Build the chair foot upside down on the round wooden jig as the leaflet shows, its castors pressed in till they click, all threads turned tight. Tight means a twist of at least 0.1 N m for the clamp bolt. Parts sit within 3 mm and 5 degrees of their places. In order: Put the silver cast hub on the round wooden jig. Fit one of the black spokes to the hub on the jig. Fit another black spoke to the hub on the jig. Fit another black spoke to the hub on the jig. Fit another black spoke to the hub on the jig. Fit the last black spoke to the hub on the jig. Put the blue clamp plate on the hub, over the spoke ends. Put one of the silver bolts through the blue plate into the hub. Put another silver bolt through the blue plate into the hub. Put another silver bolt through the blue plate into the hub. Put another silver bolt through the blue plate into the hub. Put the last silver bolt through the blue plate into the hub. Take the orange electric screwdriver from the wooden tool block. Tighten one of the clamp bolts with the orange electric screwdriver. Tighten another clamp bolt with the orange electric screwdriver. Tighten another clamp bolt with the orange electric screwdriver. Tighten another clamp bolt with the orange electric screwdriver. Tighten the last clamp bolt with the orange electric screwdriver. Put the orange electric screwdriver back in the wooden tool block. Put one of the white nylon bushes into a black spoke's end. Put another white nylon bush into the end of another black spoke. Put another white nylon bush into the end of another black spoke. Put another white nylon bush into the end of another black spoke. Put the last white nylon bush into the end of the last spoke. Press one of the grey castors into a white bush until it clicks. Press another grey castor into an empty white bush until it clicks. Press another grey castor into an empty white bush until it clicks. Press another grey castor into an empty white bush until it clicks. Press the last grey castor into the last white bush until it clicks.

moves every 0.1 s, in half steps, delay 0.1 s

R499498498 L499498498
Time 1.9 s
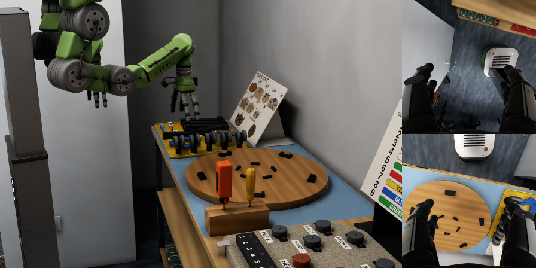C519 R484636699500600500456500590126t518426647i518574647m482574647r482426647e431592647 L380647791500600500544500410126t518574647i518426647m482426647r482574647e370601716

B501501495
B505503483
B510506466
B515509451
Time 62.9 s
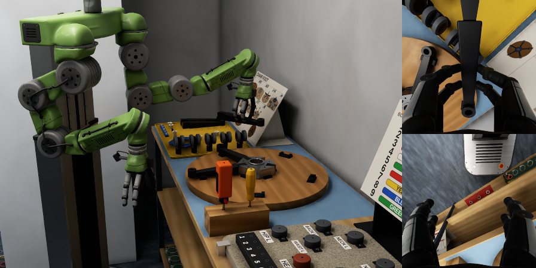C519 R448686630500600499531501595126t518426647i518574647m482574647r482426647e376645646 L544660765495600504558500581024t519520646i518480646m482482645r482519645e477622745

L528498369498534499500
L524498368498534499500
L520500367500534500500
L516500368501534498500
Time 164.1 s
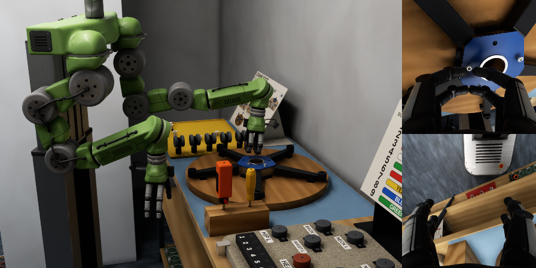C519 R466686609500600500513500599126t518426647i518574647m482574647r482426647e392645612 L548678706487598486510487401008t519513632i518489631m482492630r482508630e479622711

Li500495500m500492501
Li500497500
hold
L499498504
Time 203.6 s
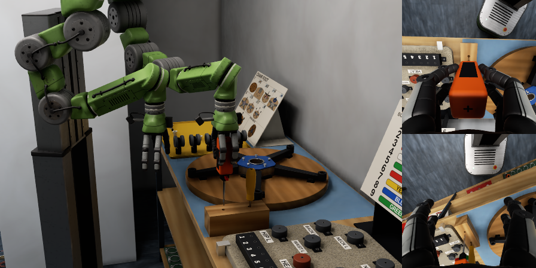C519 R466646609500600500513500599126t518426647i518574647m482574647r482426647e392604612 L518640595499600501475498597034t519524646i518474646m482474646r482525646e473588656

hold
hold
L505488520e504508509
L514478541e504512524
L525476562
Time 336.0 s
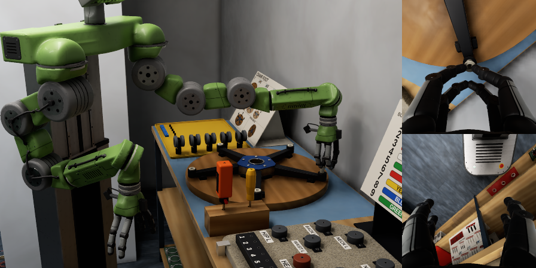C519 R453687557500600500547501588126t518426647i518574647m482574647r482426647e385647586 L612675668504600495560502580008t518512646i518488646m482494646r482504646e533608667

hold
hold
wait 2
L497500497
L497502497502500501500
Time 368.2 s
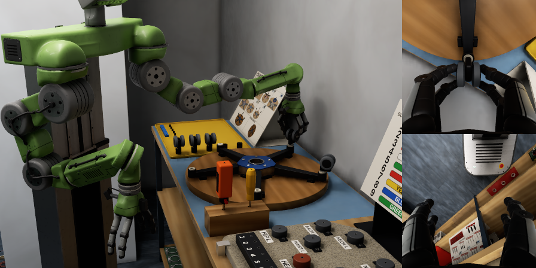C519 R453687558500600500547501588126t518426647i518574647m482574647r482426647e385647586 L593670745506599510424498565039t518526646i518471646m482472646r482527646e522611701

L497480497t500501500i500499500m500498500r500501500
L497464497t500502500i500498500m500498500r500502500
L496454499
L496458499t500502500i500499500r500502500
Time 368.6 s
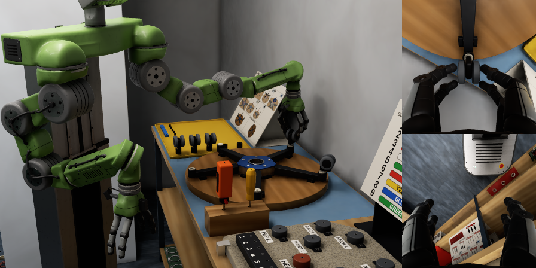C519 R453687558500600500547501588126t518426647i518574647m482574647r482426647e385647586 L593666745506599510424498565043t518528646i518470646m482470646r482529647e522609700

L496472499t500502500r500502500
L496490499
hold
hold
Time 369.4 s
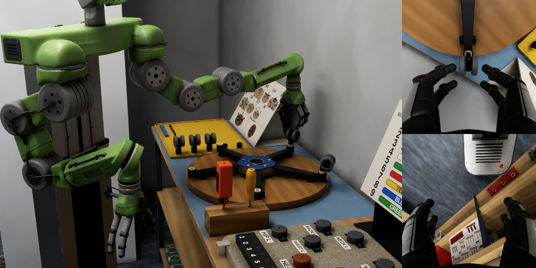C519 R453686558500600500547501588126t518426647i518574647m482574647r482426647e385646586 L593659745506599510424498565046t518531646i518469646m482469646r482531647e522605701

R498456499e502458499 L498454499e500460500
R498456499e501458498 L498454499e500458500
R498460499e500460500 L496458499e500460500
R499458498e501458498 L496454499e500456500
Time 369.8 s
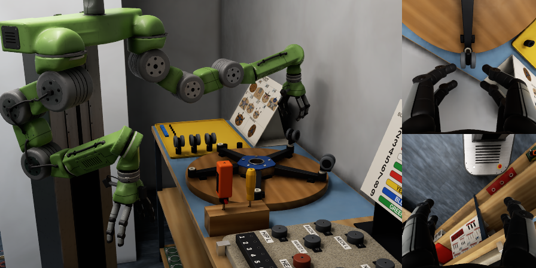C519 R453677558500600500547501588126t518426647i518574647m482574647r482426647e385638586 L593650745506599510424498565047t518532646i518469646m482469646r482531647e523596701

R497458497e500458500 L497456497e500456500
R496456499e500458500 L499456498e500456500
R498458499e501458498 L496458499e500458500
R498458499e501458498 L496456499e500458500
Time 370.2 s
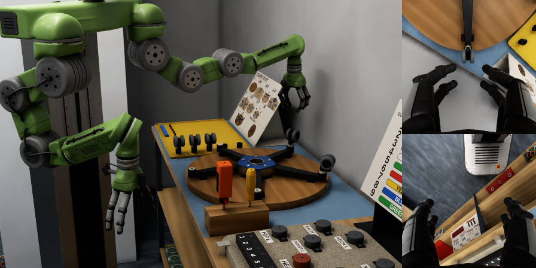C519 R453668557500600500547501588126t518426647i518574647m482574647r482426647e385628586 L593641745506599510424498565047t518532646i518469646m482469646r482531647e523587701

R498460499e500458500 L496456499e500460500
R496464499e498460499 L498460499e500462500
R496474499e498470499 L498474499e499468498
Re500486500 L496486499e499482498
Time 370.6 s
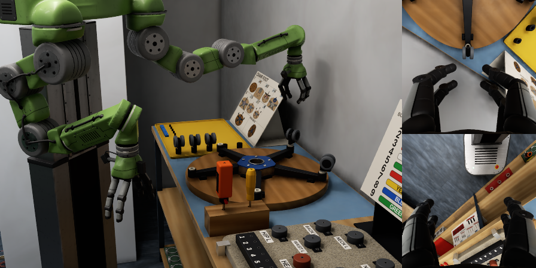C519 R453659558500600500547501588126t518426647i518574647m482574647r482426647e385619586 L593632745506599510424498565047t518532646i518469646m482469646r482531647e523578701

hold
hold
R498498499
hold
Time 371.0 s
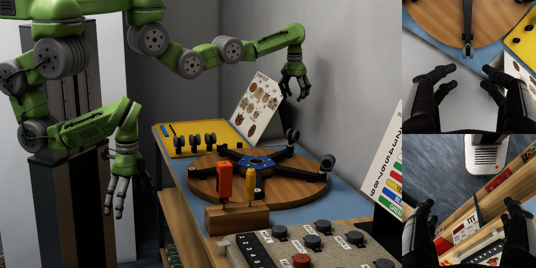C519 R453658558500600500547501588126t518426647i518574647m482574647r482426647e385618586 L593631745506599510424498565047t518532646i518469646m482469646r482531647e522576701

L494498498
L477498502501494498500
L457496507501486498500
L434496514498480499500
L417498518498474499500
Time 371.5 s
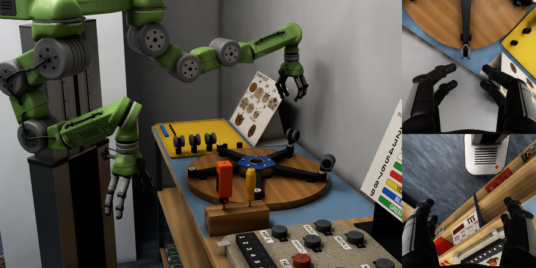C519 R453658558500600500547501588126t518426647i518574647m482574647r482426647e385618586 L589631746506599511421498562047t518532646i518469646m482469646r482531647e519579700

L399502521498468499500
L386504524496464501500
L382510525496462501500
L380516524496462501500e429530494
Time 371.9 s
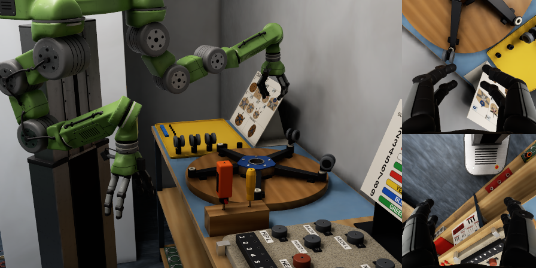C519 R453658558500600499547501588126t518426647i518574647m482574647r482426647e385618586 L569631751505599510410500543047t518532646i518469646m482469646r482531647e505585699

L379522526496462501500e431530494
L379530526496462501500e436526493
Re500498500 L382538525495462503500e438528492
L386546524495464503500
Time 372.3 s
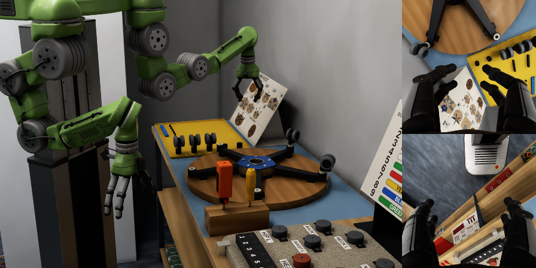C519 R453658558500600499547501588126t518426647i518574647m482574647r482426647e385618586 L544636757503600509401502516047t518532646i518469646m482469646r482531647e489592698

L391556523497466503500
L397564523498468501500
L410574520498470501500
L424580515498474501500
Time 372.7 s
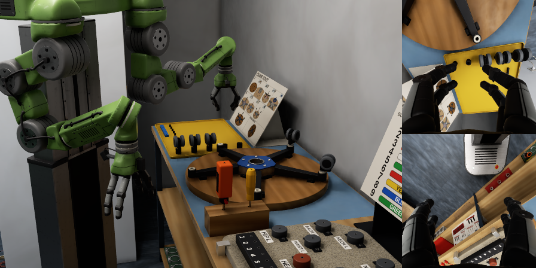C519 R453658558500600499547501588126t518426647i518574647m482574647r482426647e385618586 L518650763500600506401501488047t518532646i518469646m482469646r482531647e476601695

L444580510499482502500
L464574505499490502500
L481560501500494500500
L492544500
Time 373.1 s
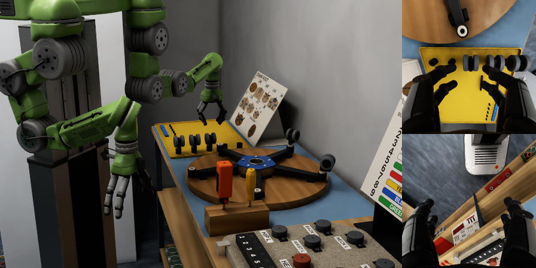C519 R453658558500600500547501588126t518426647i518574647m482574647r482426647e385618586 L508665765499600504403500476047t518532646i518469646m482469646r482531647e473607695

L496524499
hold
hold
hold
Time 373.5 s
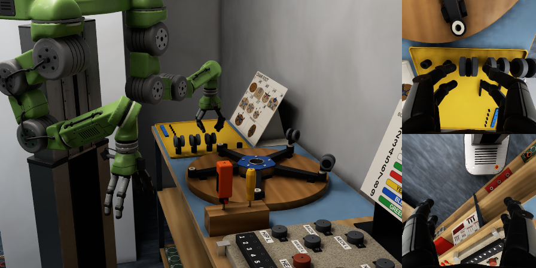C519 R453658558500600499547501588126t518426647i518574647m482574647r482426647e385618586 L507671766499600505403500475047t518532646i518469646m482469646r482531647e472609694

hold
L501498498
hold
L501498496
hold
L501498498
hold
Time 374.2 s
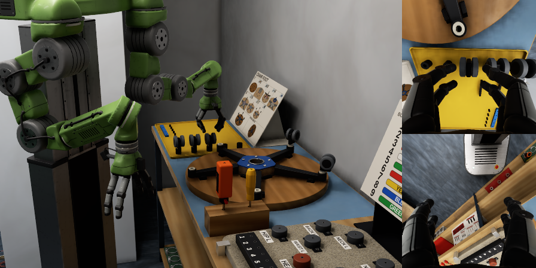C519 R453658558500600500547501588126t518426647i518574647m482574647r482426647e385618586 L507671766499600505403500475047t518532646i518469646m482469646r482531647e472609694

L500502500
L501512498
L502520499
L502526499
L502528499
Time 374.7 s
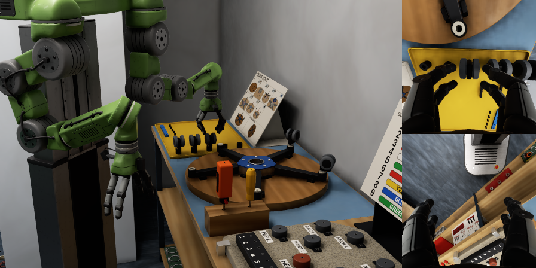C519 R453658558500600500547501588126t518426647i518574647m482574647r482426647e385618586 L508675766499600505403500475047t518532646i518469646m482469646r482531647e473611695

L501524498
L499518498
hold
hold
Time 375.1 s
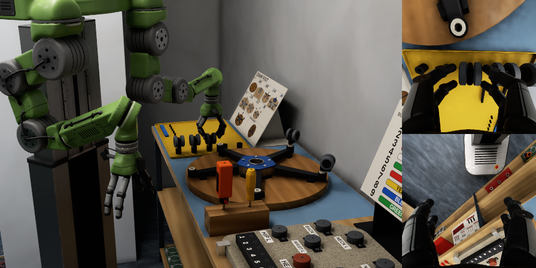C519 R453658558500600500547501588126t518426647i518574647m482574647r482426647e385618586 L508679766499600505403500475047t518532646i518469646m482469646r482531647e473612695

hold
L499500498t500496500i500504500m500505500r500495500
hold
Lt500496500i500504500r500495500
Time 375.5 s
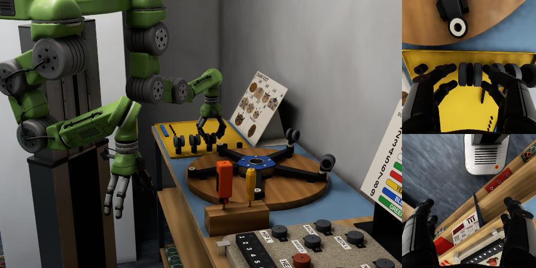C519 R453658558500600500547501588126t518426647i518574647m482574647r482426647e385618586 L508680766499600505403500475046t518531646i518469646m482470646r482531647e473612695

L501500498t500501500i500501500m500501500r500499500
Lt500489497i500516496m500517495r500483495
Lt500477492i500532487m500533486r500466486
Lt500469487i500542479m500543478r500455477
Lt500471488i500540481m500541480r500457479
Lt500472489i500538482m500539481r500459480
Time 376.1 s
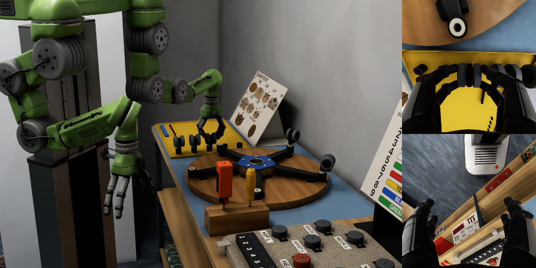C519 R453658558500600499547501588126t518426647i518574647m482574647r482426647e385618586 L508680765499600505403500475036t518527645i518474646m482474646r482527646e473613695

Lt500474490i500536484m500537483r500461482
Lt500475490i500535484m500536483r500463483
Lt500476491i500534485m500535484r500463484
L500494500i500533486m500534485r500464484
L500478500
L501458498
L502442492
L508434486500502500500
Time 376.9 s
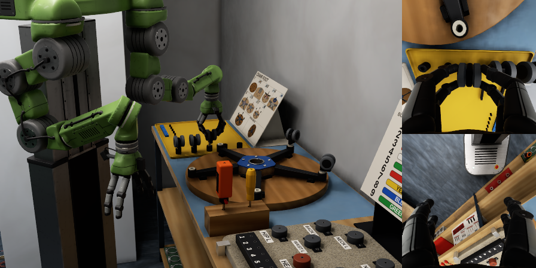C519 R453658558500600499547501588126t518426647i518574647m482574647r482426647e385618586 L508675765499600505403500475037t518527646i518474646m482474646r482527646e473611694

L523440467
L537450444498504501500
Re500498500 L552460421498506501500e506500462
L563464403498508499500e505514456
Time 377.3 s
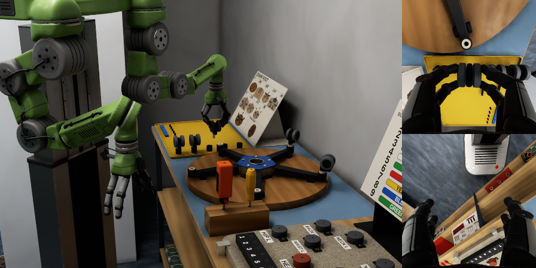C519 R453658558500600499547501588126t518426647i518574647m482574647r482426647e385618586 L514663757499600505403500478037t518527646i518474646m482474646r482527646e473606690

Re500500500 L566470391498508499500e504520453
L563474384498508501500e503514457
L558478381496508501500e500508459
Re500500500 L555482378496508501500e498508460
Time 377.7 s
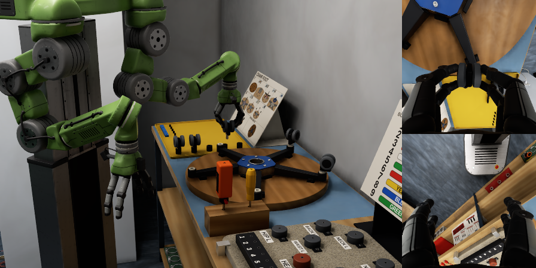C519 R453658558500600499547501588126t518426647i518574647m482574647r482426647e385617586 L528657733499600505401500483037t518527646i518474646m482474646r482527646e473610680

L551486377496508499500e497506464
L545488373496508499500e496502466
L540490372496508501500e496500468
L538492371496508501500e499502473
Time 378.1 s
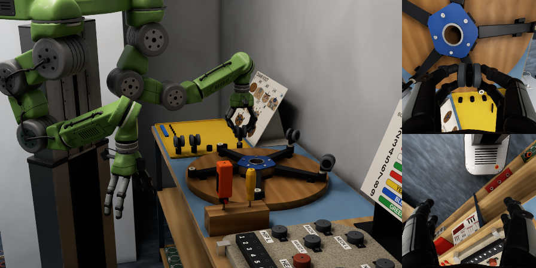C519 R453658558500600499547501588126t518426647i518574647m482574647r482426647e385618586 L538654707499600504401500489037t518527646i518474646m482474646r482527646e472611672

L534494370496508499500e500498475
L529496367496508499500e502500476
L524496368496508499500e504500476
L518500366498510501500e508496477
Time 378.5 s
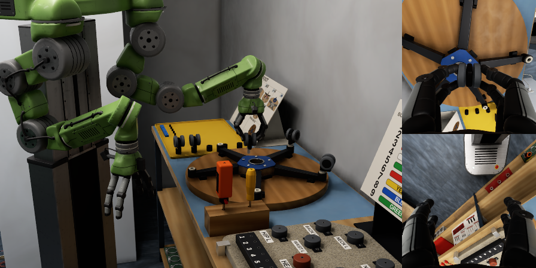C519 R453658557500600499547501588126t518426647i518574647m482574647r482426647e385618586 L545653679500600503400500495037t518527646i518474646m482474646r482527646e472611666

L515502365498510501500e510494476
L510504366496508499500e510496476
L505510371496508499500e510498476
L499514376496508499500e513502474
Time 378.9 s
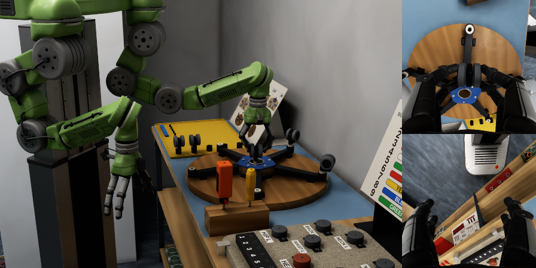C519 R453658557500600500547501588126t518426647i518574647m482574647r482426647e385617586 L548653651500600502400500502037t518527646i518474646m482474646r482527646e474611661

L497518394496506499500e512506476
L496524414496506499500
L494530443
L495532470498502499500
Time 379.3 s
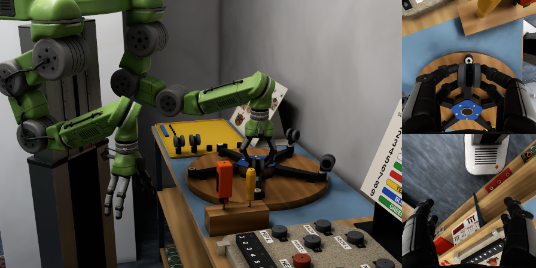C519 R453658557500600500547501588126t518426647i518574647m482574647r482426647e385618586 L547658630500600501400500506037t518527646i518474646m482474646r482527646e476612656

L497522489
hold
hold
hold
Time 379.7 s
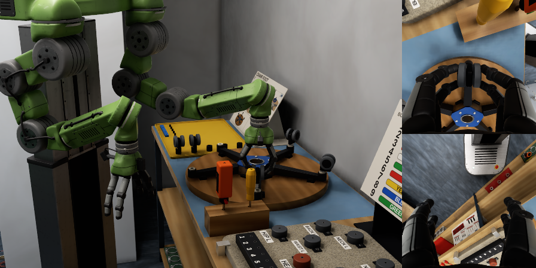C519 R453658557500600500547500588126t518426647i518574647m482574647r482426647e385618586 L547662627500600500400500507037t518527646i518474646m482474646r482527646e476614655

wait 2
L498500501
hold
L498498501
hold
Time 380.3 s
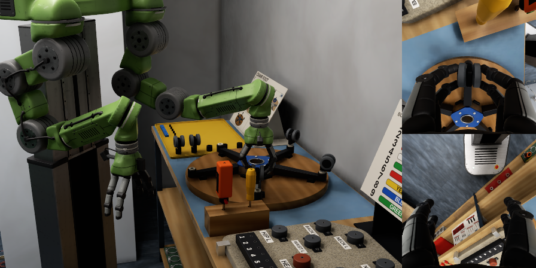C519 R453658557500600500547500588126t518426647i518574647m482574647r482426647e385618586 L547662627500600500400500507037t518527646i518474646m482474646r482527646e476614655

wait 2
L500500500499498502500
L502500501501494504500
L502504501501496504500
L500508500
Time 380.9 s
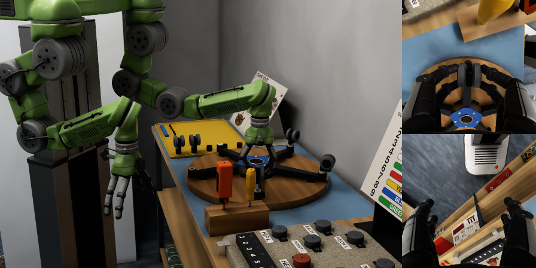C519 R453658557500600500547500588126t518426647i518574647m482574647r482426647e385618586 L547662627498600500400498504037t518527646i518474646m482474646r482527646e478613655

L498510499
L498510501m500533486r500465485
L498508501
L498512501
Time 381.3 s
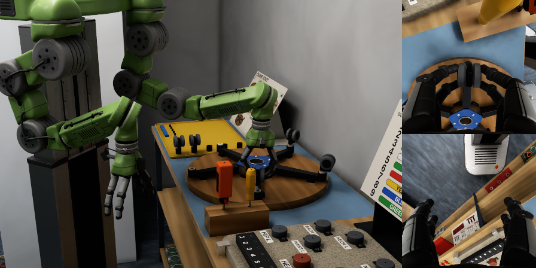C519 R453658557500600500547500588126t518426647i518574647m482574647r482426647e385618586 L547664627497600500400497504037t518527645i518474646m482474646r482527646e478614655

L498516501
L497520503
L501500502500500500500
L499500504m500534485r500465485
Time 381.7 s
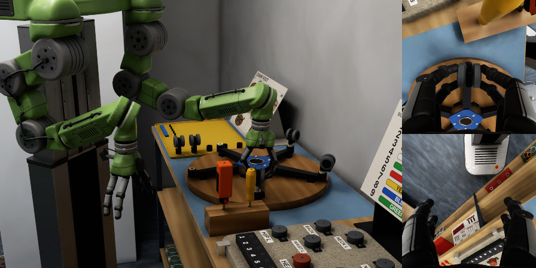C519 R452658557500600500547500588126t518426647i518574647m482574647r482426647e385618586 L547665627498600500400498504036t518527645i518474646m482474645r482527645e478614654

L499502502
hold
hold
hold
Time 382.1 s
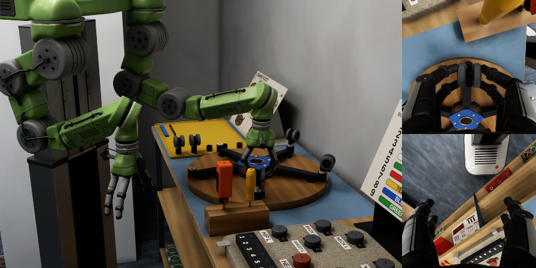C519 R453658557500600500547500588126t518426647i518574647m482574647r482426647e385618586 L547664627498600500400498504036t518527645i518474646m482474646r482527646e478614655

L498502501
L498504501
hold
L496506501499500502500
hold
L499502504
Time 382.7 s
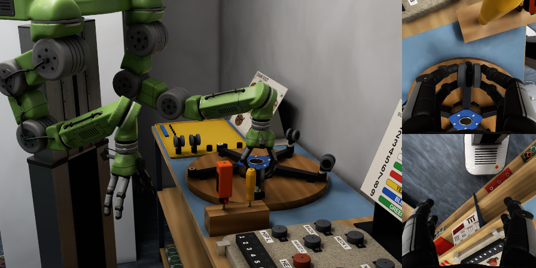C519 R453658557500600500547500588126t518426647i518574647m482574647r482426647e385618586 L547664627498600500400498504036t518527645i518474646m482474645r482527646e478614655

L499502502
hold
L496500499
hold
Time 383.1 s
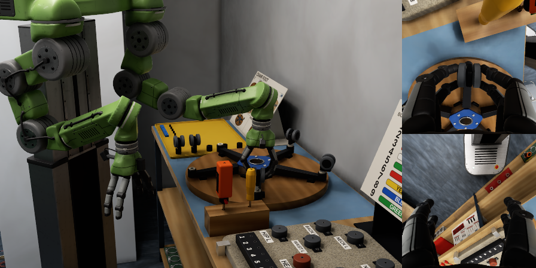C519 R453658557500600500547500588126t518426647i518574647m482574647r482426647e385618586 L547664627497600500400497504036t518527645i518474646m482474646r482527646e478614654

L496500501
L497498503
hold
L499502502
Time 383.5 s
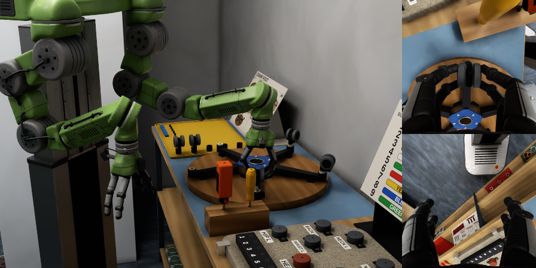C519 R453658557500600500547500588126t518426647i518574647m482574647r482426647e385618586 L547664627497600500400497504036t518527645i518474646m482474646r482527646e478614655

L500504500
hold
L499504502
L499504504
L501502504
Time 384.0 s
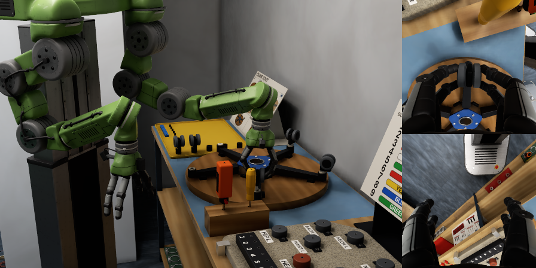C519 R453658557500600500547500588126t518426647i518574647m482574647r482426647e385618586 L547664627497600500400497504036t518527645i518474646m482474646r482527646e478614655

L501502502
L502500501
L502498499
L501500498
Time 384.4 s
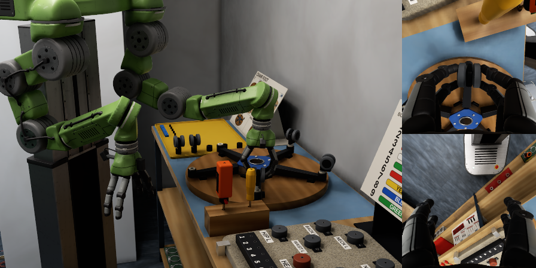C519 R453658557500600500547500588126t518426647i518574647m482574647r482426647e385618586 L547664628497600500400497504036t518527645i518474646m482474646r482527646e478613654

L498502501
L497504503
L497506503
L498506501
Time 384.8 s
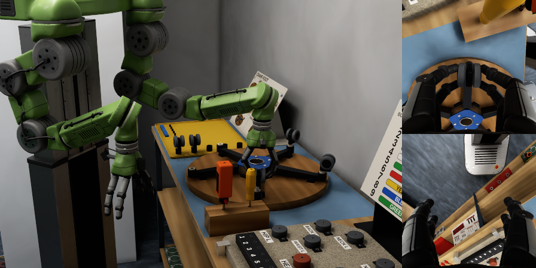C519 R453658557500600500547500588126t518426647i518574647m482574647r482426647e385618586 L548665627497600500400497504036t518527645i518474646m482474646r482527646e478614655

L498506501
L498506501499500498500
L498506501
L498506501498500499500
